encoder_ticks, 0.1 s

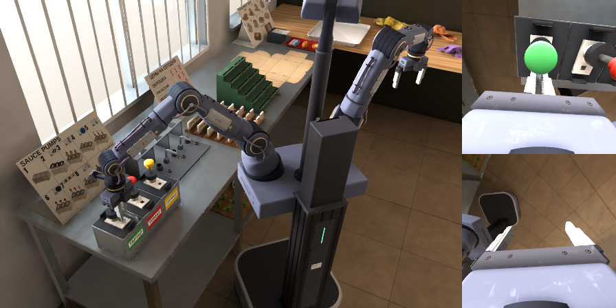R joints 42 -6 -20 87 -11 80 -62, 181 -566 377, 0 0 -100, 0 -100 0, 110. L joints 99 27 -4 72 7 60 -59, -33 715 184, -1 1 -100, 71 -71 -1, 11. Torso joints 579. Base. Camera -1102 655 1232, 75 -24 -62, -30 -95 0
2523,1985,1822,3041,1919,2962,1346,110,3173,2360,2003,2871,2123,2733,1372,11,579,0,0,2048

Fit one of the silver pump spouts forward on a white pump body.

2523,1984,1822,3041,1918,2962,1346,110,3172,2361,2003,2871,2124,2733,1372,28,579,0,0,2048
